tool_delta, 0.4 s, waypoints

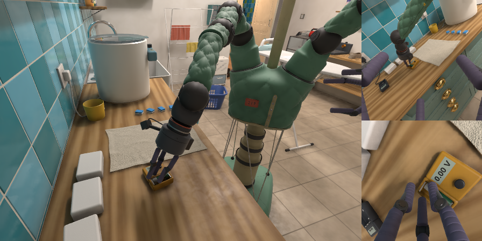R -64 409 385, -41 87 -26, -10 24 97, 24. L 401 178 476, -96 13 27, 27 0 96, 102. Camera 452, 1 51 86, 100 -2 0

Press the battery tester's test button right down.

R507528476492474482476 L500500500500500500500
